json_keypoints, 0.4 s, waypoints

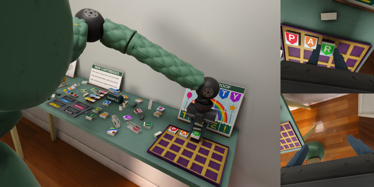R 697 -507 294, 0 0 -100, 0 -100 0, 110. L 744 -113 44, 0 0 -100, 1 -100 0, 35. Base. Camera 56 -213 511, 79 45 -42, 52 -85 7
{"right": {"points": [697.4, -507.7, 413.6, 697.2, -442.4, 293.8, 697.1, -572.4, 293.5]}, "left": {"points": [744.0, -112.4, 164.4, 744.2, -140.5, 44.5, 743.9, -85.1, 44.3]}, "base": [0.0, 0.0, 0.000]}

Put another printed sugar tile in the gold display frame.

{"right": {"points": [697.4, -507.9, 413.6, 697.1, -442.5, 293.8, 697.1, -572.5, 293.4]}, "left": {"points": [744.8, -113.1, 150.0, 745.1, -138.5, 30.1, 744.8, -88.1, 29.9]}, "base": [0.0, -0.1, 0.000]}
